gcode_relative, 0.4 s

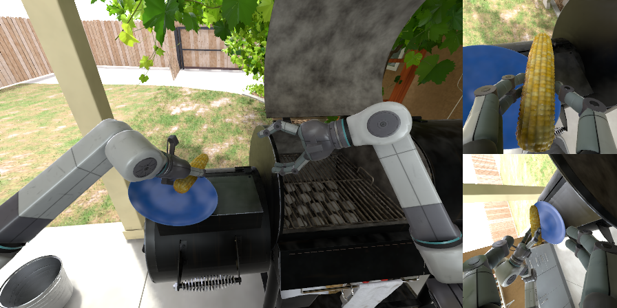R 565 -158 1195, 48 71 -52, -27 -44 -86, 84, tips 0 -51 145, 12 50 147, -12 50 147. L 619 60 1090, 62 -34 -71, -34 -93 14, 39, tips 0 28 145, 12 -28 146, -12 -27 146. Camera 148 -10 1461, 84 -9 -54, -10 -100 1

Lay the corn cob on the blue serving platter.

T1 G91 G1 X0.1 Y-0.1 Z0.6 A0.0 B0.0 C0.0 S84.4
T2 G91 G1 X24.9 Y59.5 Z-28.9 A9.3 B-3.5 C11.5 S23.7
